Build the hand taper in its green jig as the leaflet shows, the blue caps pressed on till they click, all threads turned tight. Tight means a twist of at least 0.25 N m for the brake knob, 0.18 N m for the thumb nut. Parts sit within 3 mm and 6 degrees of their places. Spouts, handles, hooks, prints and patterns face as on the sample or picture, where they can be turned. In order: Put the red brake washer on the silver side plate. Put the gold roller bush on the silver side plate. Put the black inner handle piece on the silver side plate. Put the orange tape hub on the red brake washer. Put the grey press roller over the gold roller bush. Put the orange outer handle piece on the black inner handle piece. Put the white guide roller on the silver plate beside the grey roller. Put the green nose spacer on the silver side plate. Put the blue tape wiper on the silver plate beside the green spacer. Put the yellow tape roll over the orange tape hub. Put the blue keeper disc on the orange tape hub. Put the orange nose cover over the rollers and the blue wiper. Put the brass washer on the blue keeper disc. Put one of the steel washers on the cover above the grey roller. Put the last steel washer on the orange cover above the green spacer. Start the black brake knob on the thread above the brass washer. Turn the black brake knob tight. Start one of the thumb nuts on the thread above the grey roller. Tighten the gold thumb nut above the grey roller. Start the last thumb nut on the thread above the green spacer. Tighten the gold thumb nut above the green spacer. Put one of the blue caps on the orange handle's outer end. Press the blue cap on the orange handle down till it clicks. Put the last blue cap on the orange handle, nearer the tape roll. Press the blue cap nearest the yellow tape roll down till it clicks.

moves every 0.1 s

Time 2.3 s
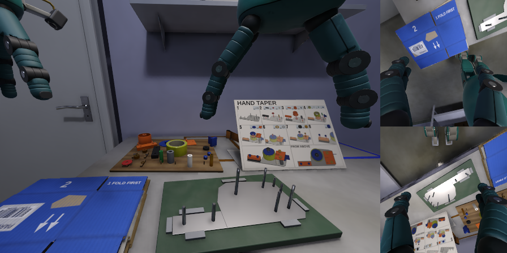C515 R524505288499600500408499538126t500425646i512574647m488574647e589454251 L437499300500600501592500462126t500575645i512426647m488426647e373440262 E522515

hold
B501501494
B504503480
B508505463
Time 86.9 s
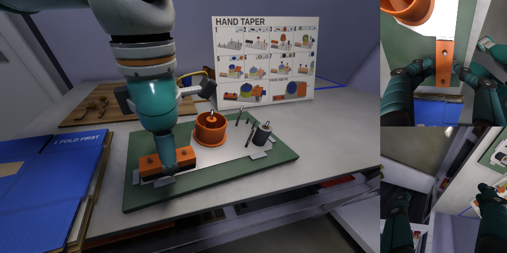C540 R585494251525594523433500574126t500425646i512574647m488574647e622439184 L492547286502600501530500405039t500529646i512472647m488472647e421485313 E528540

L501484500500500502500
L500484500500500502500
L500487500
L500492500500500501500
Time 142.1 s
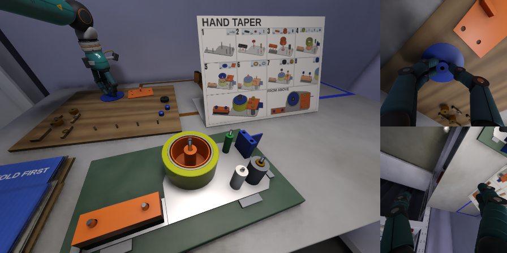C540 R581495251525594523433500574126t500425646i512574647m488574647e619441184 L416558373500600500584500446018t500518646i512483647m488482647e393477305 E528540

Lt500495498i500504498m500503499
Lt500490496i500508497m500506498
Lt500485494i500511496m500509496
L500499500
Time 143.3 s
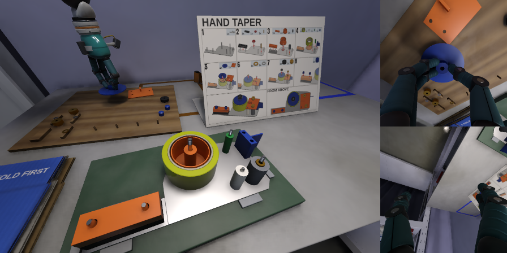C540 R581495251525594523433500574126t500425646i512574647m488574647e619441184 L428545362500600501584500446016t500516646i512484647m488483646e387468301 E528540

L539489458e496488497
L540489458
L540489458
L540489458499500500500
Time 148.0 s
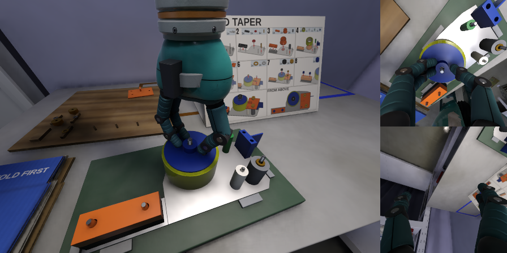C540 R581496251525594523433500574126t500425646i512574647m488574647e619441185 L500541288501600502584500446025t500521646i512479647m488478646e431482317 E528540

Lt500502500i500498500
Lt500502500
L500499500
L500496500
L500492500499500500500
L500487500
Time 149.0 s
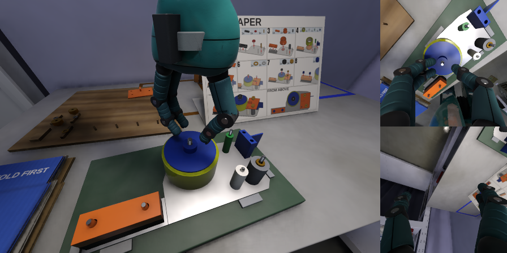C540 R581496251525594523433500574126t500425646i512574647m488574647e619441185 L500534288501600501584500446029t500524646i512477647m488477646e431478318 E528540

hold
hold
hold
L500495500t500494500i500505500m500504501
L498491502500499500500
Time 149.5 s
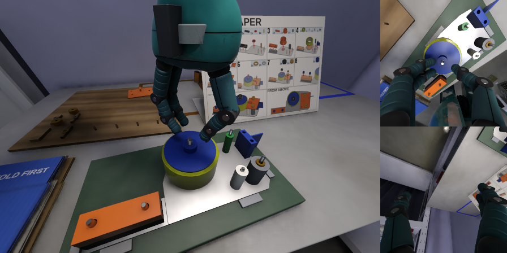C540 R581496251525594523433500574126t500425646i512574647m488574647e619441185 L500532288500600500584500446027t500523646i512478647m488478647e431477318 E528540

L492490513500496500500i500505500m500505500
L486494524500494500500t500496499i500503499m500503499
L480500535500491500500t500493497i500506498m500506498
L475505543500488500500t500499500i500501500m500501500e461491494
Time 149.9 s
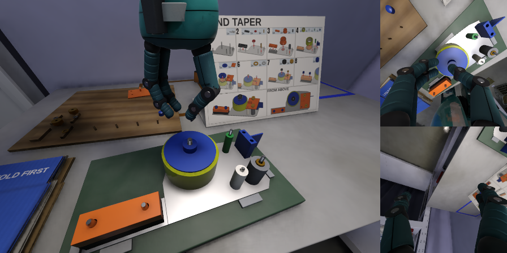C540 R581496251525594523433500574126t500425646i512574647m488574647e618441185 L494530298500600500589500454015t500516645i512484646m488483646e422474317 E528540

L472508548500487500500t500502501
L472510549500487500500m500499501
L472510549500487500500
L472510549501487499500
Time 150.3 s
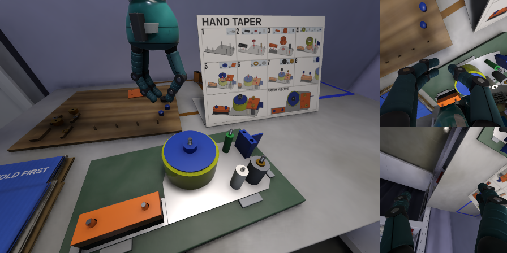C540 R581496251525594523433500574126t500425646i512574647m488574647e619441185 L482534319500600500596500472016t500517646i512484646m488483647e407472313 E528540

L471510550501487500500
L471510550500487500500
L472510550500487500500
L472511549501487500500
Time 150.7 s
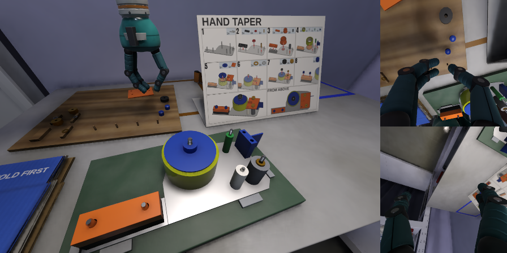C540 R581496251525594523433500574126t500425646i512574647m488574647e619441185 L469538341501600499600499492017t500517646i512484647m488483647e401472310 E528540

L472510549501487500500
L472510550501487500500
L472510550501487500500
L472511550501487500500
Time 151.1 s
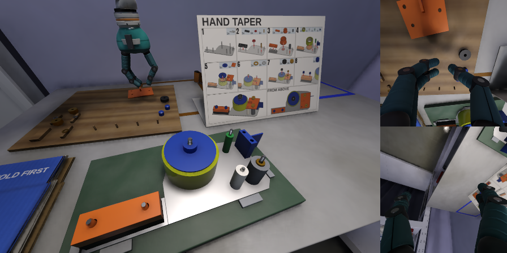C540 R581496251525594523433500574126t500425646i512574647m488574647e619441185 L456543362501600500599499512017t500517646i512484647m488483647e402474311 E528540

L473510549501487500500
L474511547501488500500
L478512539501490500500
L484513530501493500500
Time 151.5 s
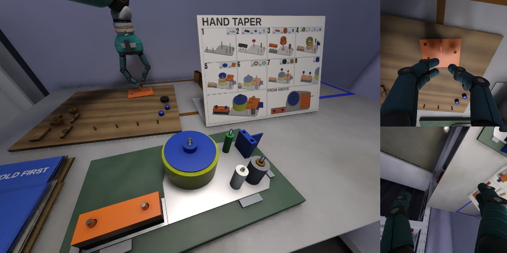C540 R581496251525594523433500574126t500425646i512574647m488574647e619441185 L446547379501600500596499527017t500517646i512484647m488483647e412478314 E528540

L491513519501496501500
L496511509501498501500
L499506503
hold
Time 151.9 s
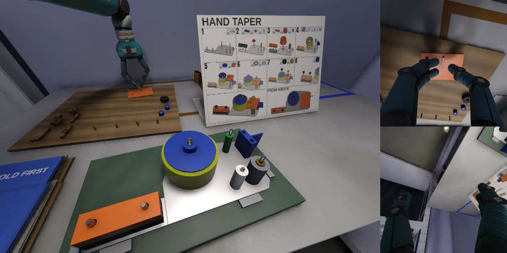C540 R581496251525594523433500574126t500425646i512574647m488574647e619441185 L442552386501600500594499533017t500517646i512484647m488483647e419480316 E528540

hold
L500500500
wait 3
L500501500
hold
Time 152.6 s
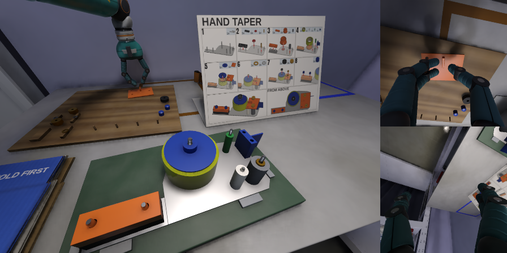C540 R581496251525594523433500574126t500425646i512574647m488574647e619441185 L442552386500600501594499533017t500517646i512484647m488483647e419481316 E528540

hold
hold
L500506500499499500500
L500512500499498500500
L500513500
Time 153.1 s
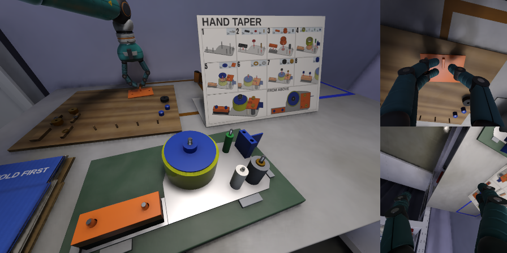C540 R581496251525594523433500574126t500425646i512574647m488574647e619441185 L442555386500600500594500534017t500517646i512484647m488483647e421482316 E528540

L499511500
L499507500
hold
hold
Lt500495500i500504500m500505500
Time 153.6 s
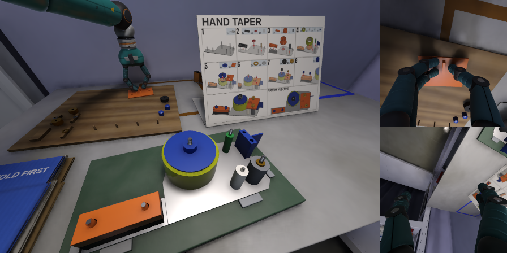C540 R581496251525594523433500574126t500425646i512574647m488574647e619441185 L442558386500600500594500534017t500517646i512484647m488483647e422484316 E528540

Li500505500m500506500
Lt500494500i500505500m500506500
Lt500494500i500505500m500506500
Lt500495500i500505500m500506500
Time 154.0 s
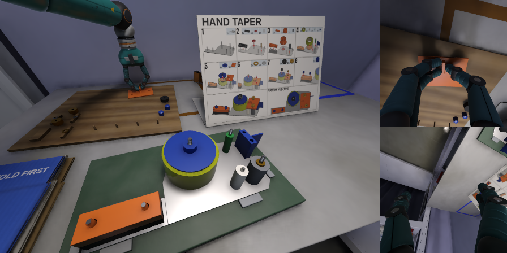C540 R581496251525594523433500574126t500425646i512574647m488574647e619441185 L442558386500600500594500534005t500511646i512489647m488490647e422484316 E528540

Lt500499500i500505500m500501500
Lt500496498i500503499m500504498
Lt500488494i500507496m500510495
Lt500481490i500512494m500514493
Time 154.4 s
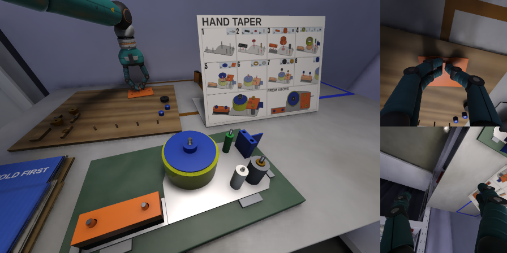C540 R581496251525594523433500574126t500425646i512574647m488574647e619441185 L442558386500600500594500534002t500510646i512491647m488491647e422484316 E528540

Lt500480490i500514494m500515493
L500499500i500513494
L500495500m500515493
L500489500i500514493
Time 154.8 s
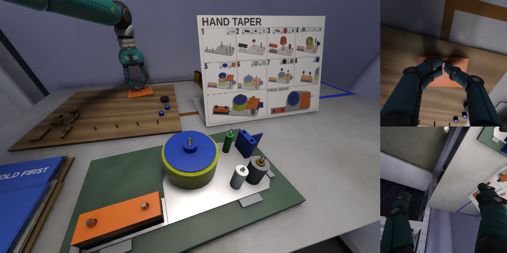C540 R581496251525594523433500574126t500425646i512574647m488574647e619441185 L442557386500600500594500534000t500509645i512491646m488492647e422483316 E528540

L501480499
L503473495500498500500
L510474484500493500500
L517480472499489500500
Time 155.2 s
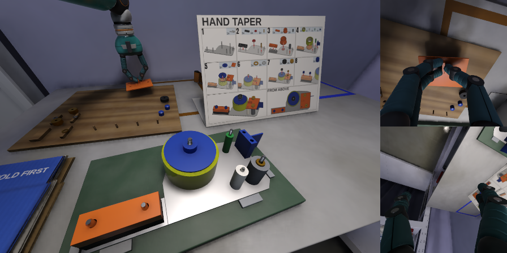C540 R581496251525594523433500574126t500425646i512574647m488574647e619441185 L444547383500600500592500539000t500509645i512491646m488492647e415478315 E528540

L523485461499485500500
L529486453499481500500
L532488449499479500500
L533488448499479500500
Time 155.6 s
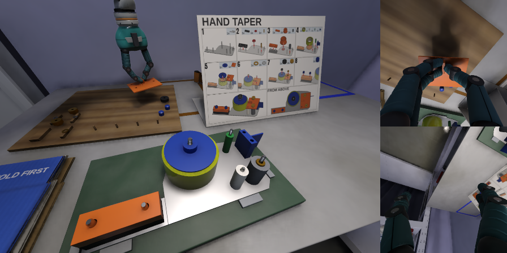C540 R581496251525594523433500574126t500425646i512574647m488574647e619441185 L456541365500600501579500561000t500509645i512491646m488492647e403474311 E528540

L533488448498479500500
L533488448498479500500
L533488449499479500500
L533488449499479500500e509496504
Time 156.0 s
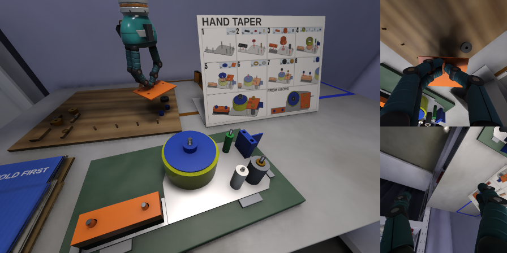C540 R581496251525594523433500574126t500425646i512574647m488574647e619441185 L470536343500600500556500583000t500509645i512491646m488492647e402472311 E528540

L534488450499479500500
L534488450499479500500
L536488452499478500500
L538488454499478500500
